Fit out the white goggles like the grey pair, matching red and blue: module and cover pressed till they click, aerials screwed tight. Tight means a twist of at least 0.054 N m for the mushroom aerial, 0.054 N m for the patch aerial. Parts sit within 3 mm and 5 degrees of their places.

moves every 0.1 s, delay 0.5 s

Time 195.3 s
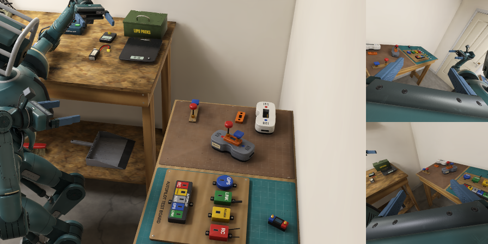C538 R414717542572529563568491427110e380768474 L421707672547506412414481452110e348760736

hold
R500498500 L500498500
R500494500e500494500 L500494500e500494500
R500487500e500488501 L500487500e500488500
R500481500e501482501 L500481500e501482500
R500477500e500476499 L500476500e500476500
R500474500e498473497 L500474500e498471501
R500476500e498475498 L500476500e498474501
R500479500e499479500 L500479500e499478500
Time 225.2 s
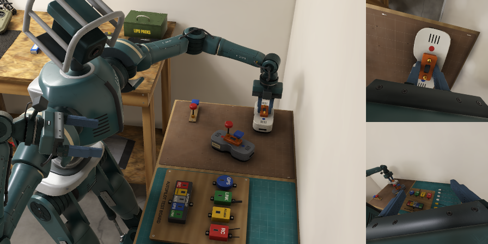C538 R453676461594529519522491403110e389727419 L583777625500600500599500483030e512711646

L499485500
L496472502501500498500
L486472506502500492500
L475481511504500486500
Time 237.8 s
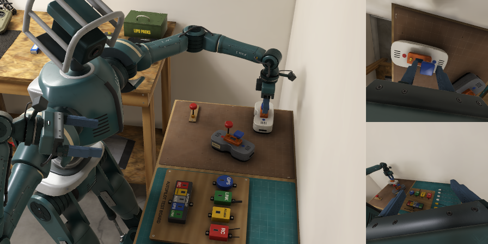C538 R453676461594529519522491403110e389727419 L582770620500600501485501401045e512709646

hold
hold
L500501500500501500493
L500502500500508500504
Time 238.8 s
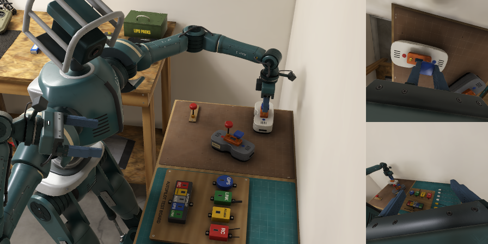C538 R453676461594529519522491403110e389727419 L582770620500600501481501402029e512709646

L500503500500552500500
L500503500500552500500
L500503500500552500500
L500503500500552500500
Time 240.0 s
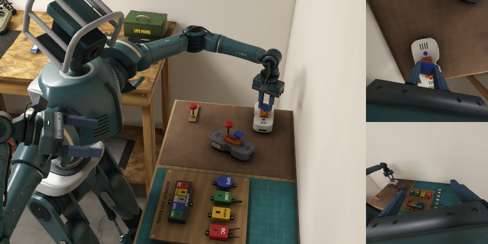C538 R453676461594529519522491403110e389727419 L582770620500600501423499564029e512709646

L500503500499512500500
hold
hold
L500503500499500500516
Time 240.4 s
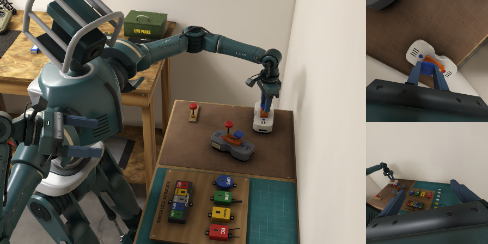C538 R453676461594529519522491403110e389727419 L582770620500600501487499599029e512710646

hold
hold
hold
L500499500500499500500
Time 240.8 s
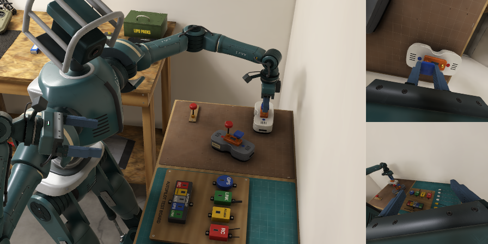C538 R453676461594529519522491403110e389727419 L582770620501600501514499599029e512709646

L500499500500493500500
L501498500500483500500
L500498500500468500500
L500499500500456500500
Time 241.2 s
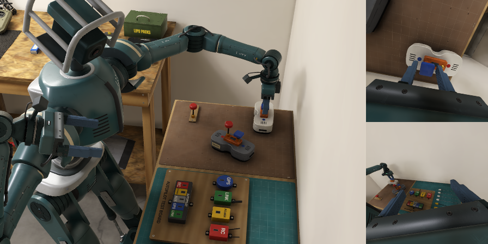C538 R453676461594529519522491403110e389727419 L582771620500600501514499599045e512709646

L500500500500450500500
L500500500500448501500
L500500499500448501500
L500500499500448500500
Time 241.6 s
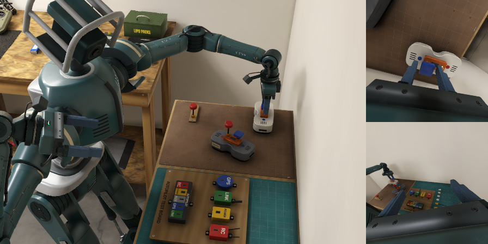C538 R453676461594529519522491403110e389727419 L583770620501600501502499600045e512709646

L500500500500448500500
L500500501500448500500
L500500500500448500500e501496500
L500500500500448500500
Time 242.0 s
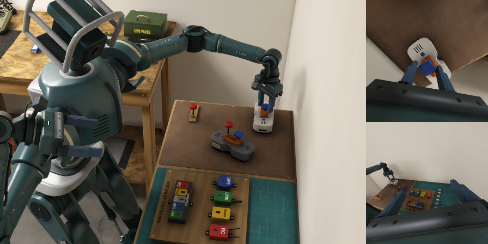C538 R453676461594529519522491403110e389727419 L583770620500600501438499579045e512709646

L500500499500448500500
L500501500500449500500
L500500500500448500500
L500500500500448500500
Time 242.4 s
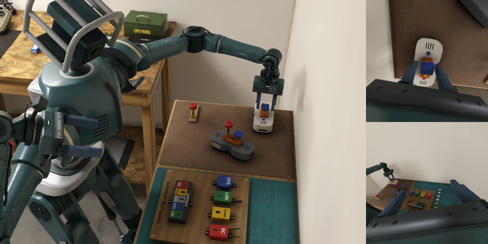C538 R453676461594529519522491403110e389727419 L583770620500600501401500514045e512710646

L500500500500448500500
L500500500500449500500
L500500500500449500500
L500500500500448500500
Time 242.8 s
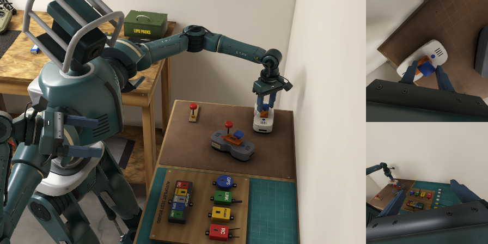C538 R453676461594529519522491403110e389727419 L583770620500600501419500441045e512709646

L500500500500448500500
L500500500500448500500e501496500
L500500500500448500500
L500500500500448500500
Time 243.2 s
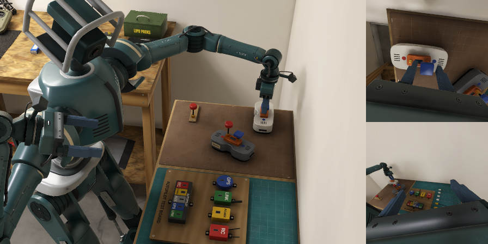C538 R453676461594529519522491403110e389727419 L583770620500600501482501402045e512709646

L500500500500448501500
L500500500500452501500
L500500500500469500500
hold
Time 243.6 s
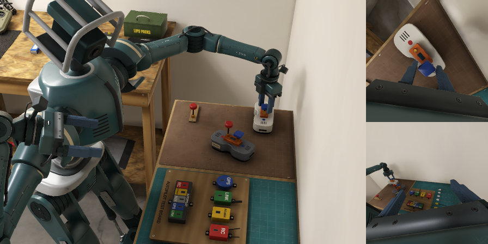C538 R453676461594529519522491403110e389727419 L583770620500600501554500416045e512709646

hold
L500500500500500500479
hold
hold
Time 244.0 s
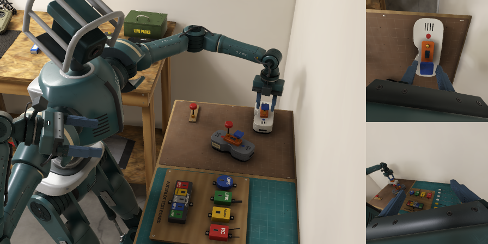C538 R453676461594529519522491403110e389727419 L583770620500600501597500475045e512709646

hold
hold
hold
L500501500500501500493
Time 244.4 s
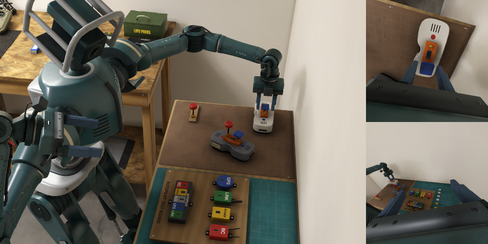C538 R453676461594529519522491403110e389727419 L583770620500600501599500486045e512709646

L500502500500508500504
L500503500500517500500
L500504500500532500500
L500504500500545500500
L500504500500552500500
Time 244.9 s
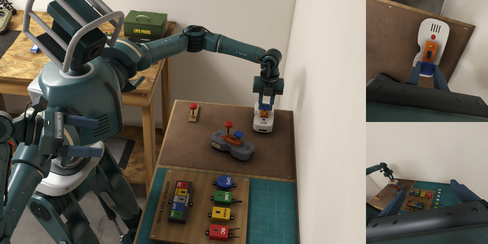C538 R453676461594529519522491403110e389727419 L583770620500600501599500485029e512709646

L500504500500553500500
L500504500500553500500
L500504500500552500500e501497500
L500504500500553500500
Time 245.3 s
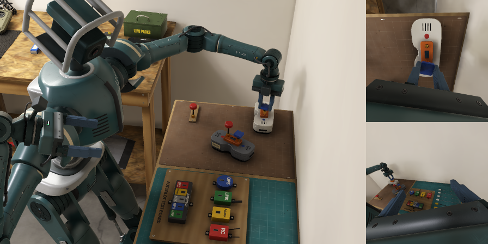C538 R453676461594529519522491403110e390727419 L583770620501600501589500454029e512709646

L500504500500552500500
L500504500500553500500
L500504500500553500500
L500504500499553500500
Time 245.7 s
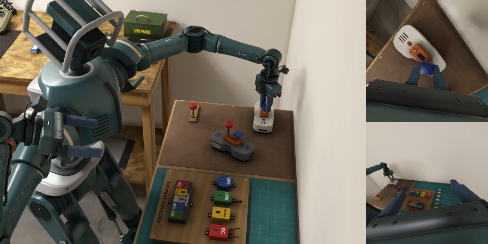C538 R453676461594529519522491403110e390727419 L583770620500600501532501405029e512710646

L500503500499553500500
L500503500500553500500
L500503500500552500500
L500503500500553500500
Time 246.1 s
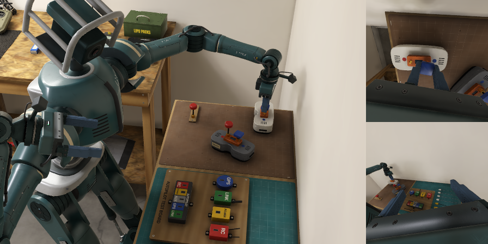C538 R453676461594529519522491403110e389727419 L583770620501600501458501409029e512709646

L500503500500553501500
L500503500500553501500e501498499
L500503500500552500500
L500503500499552500500
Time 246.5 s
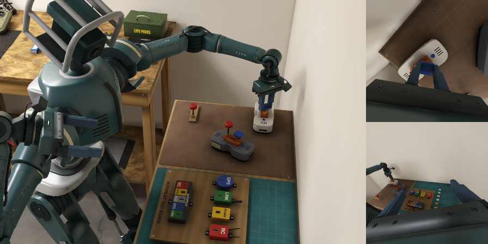C538 R453676461594529519522491403110e389727419 L583770620501600501407501464029e512709646

L500503500500552500500
L500503500500553500500
L500503500500553501500
L500503500500553501500
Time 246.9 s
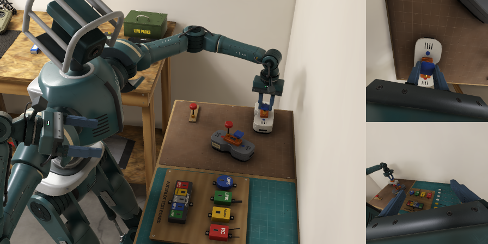C538 R453676461594529519522491403110e389727419 L583770620501600501408500538029e512709646

L500503500500549500500
L500503500500532500500
hold
hold
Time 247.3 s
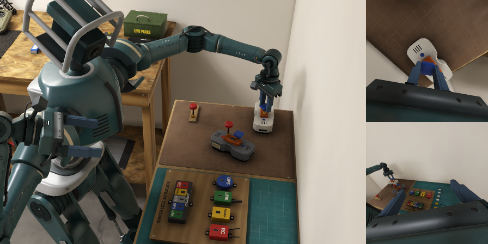C538 R453676461594529519522491403110e389727419 L583770620501600501459499591029e512709646

hold
L500503500500501500516
hold
hold
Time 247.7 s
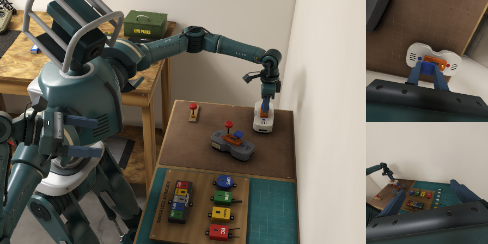C538 R453676461594529519522491403110e389727419 L583770620501600501514499599029e512710646

hold
L500499500500495500500
L500498500500488500500
L500498500500476500500e501495500
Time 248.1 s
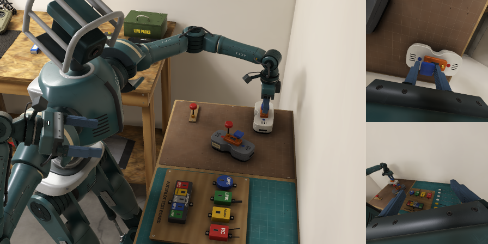C538 R453676461594529519522491403110e389727419 L583771620501600501515499599040e512710646

L500498500499461500500
L500499500499452500500
L500500500500449501500
L500500500500448501500
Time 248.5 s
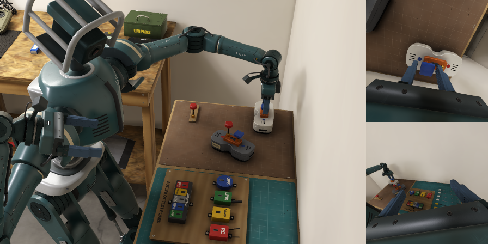C538 R453676461594529519522491403110e389727419 L583770620501600501510499600045e512710646

L500500500500448500500
L500501500500448500500
L500501500500448500500
L500500500500448500500
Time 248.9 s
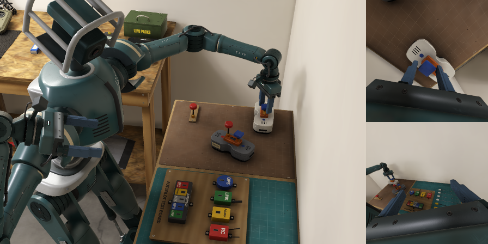C538 R453676461594529519522491403110e389727419 L582770620500600501454500589045e512709646

L500499500500448500500
L500500500500448500500e501496500
L500500500500448500500
L500500500500448500500
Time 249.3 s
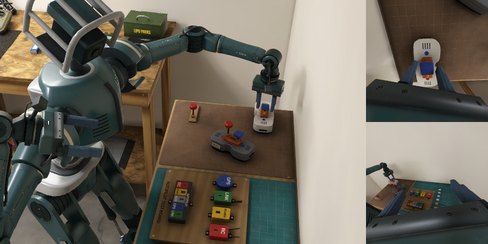C538 R453676461594529519522491403110e389727419 L583770620500600501405500532045e512709646

L500500500500449500500
L500500500500449500500
L500500500500448500500
L500500500500448500500
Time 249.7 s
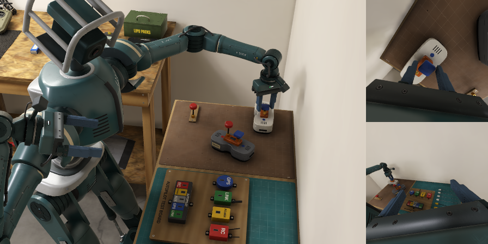C538 R453676461594529519522491403110e389727419 L583770620500600501409501458045e512709646

L500500500500448500500
L500500500500448500500
L500500500500449500500
L500500500500449500500
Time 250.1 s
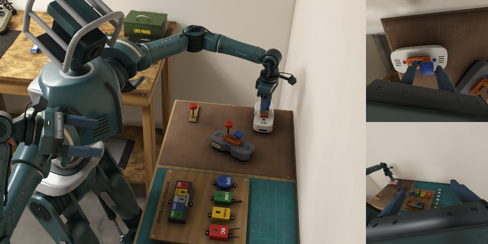C538 R453676461594529519522491403110e389727419 L583770620500600501463501407045e512709646

L500500500500448500500e502498499
L500500500500448500500
L500500499499447500500
L500501500499459500500
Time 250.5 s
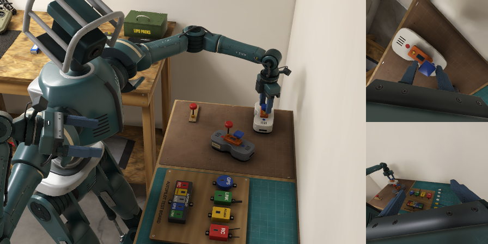C538 R453676461594529519522491403110e389727419 L583770620501600501538501407045e512709646

L500500500500480500500
hold
hold
L500500500500500500479
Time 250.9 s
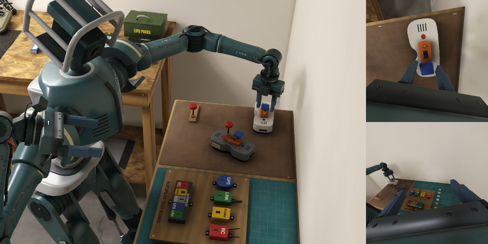C538 R453676461594529519522491403110e390727419 L583770620501600501591500459045e512709646

hold
hold
hold
hold
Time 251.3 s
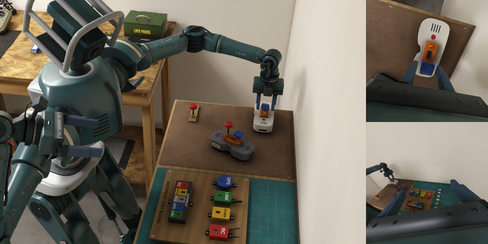C538 R453676461594529519522491403110e390727419 L583770620501600501599499486045e512709646

hold
L500501500500505500493
L500503500500512500504
L500503500500524500500
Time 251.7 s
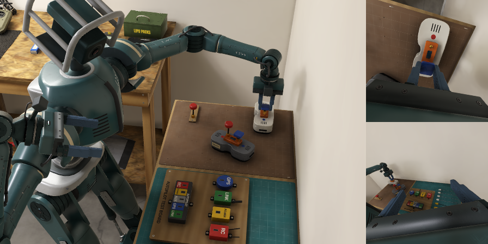C538 R453676461594529519522491403110e390727419 L583770620501600501599499486029e512709646

L500504500500539500500
L500504500500549500500
L500503500500552500500e501497500
L500503500500553500500
L500503500500553500500
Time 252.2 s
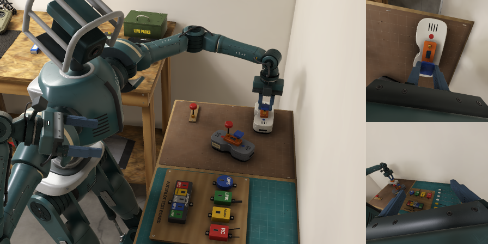C538 R453676461594529519522491403110e390727419 L583770620501600501597499474029e512709646

L500503500500553500500
L500503500500553500500
L500503500500552500500
L500503500500552500500
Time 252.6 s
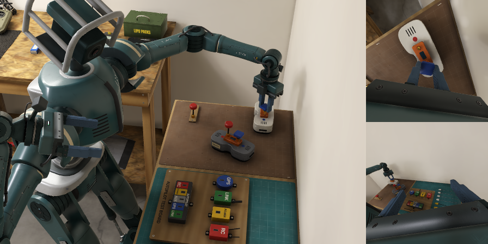C538 R453676461594529519522491403110e390727419 L582770620500600501558500418029e512709646

L500503500500553500500
L500503500500553500500
L500503500500552500500
L500503500499552500500
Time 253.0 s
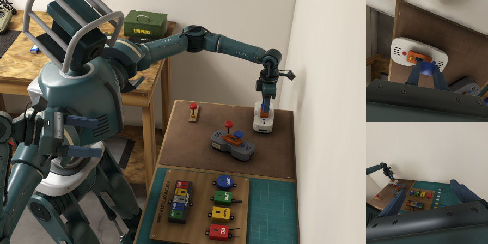C538 R453676461594529519522491403110e389727419 L582770620500600501485501401029e512709646

L500503500499553500500e501499500
L500503500500553500500
L500503500500553500500
L500503500499552500500
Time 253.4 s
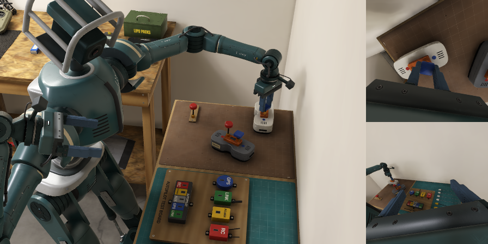C538 R453676461594529519522491403110e389727419 L582770620500600501421501439029e512709646

L500503500500553500500
L500503500500552500500
L500503500499552500500
L500503500500552500500e501497500
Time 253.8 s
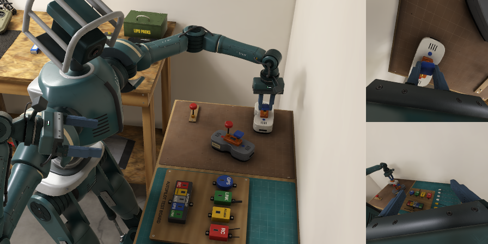C538 R453676461594529519522491403110e389727419 L583770620501600501401500510029e512709646

L500503500500553500500
L500503500500553501500
L500503500500541501500
L500503500499520500500
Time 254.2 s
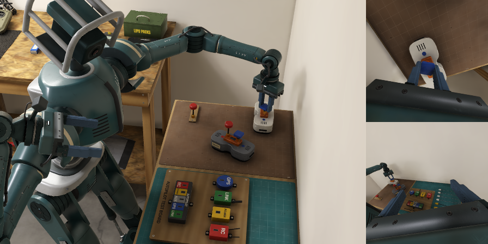C538 R453676461594529519522491403110e389727419 L583770620501600501435500576029e512710646

L500503500499506500500
hold
hold
L500503500500500500516
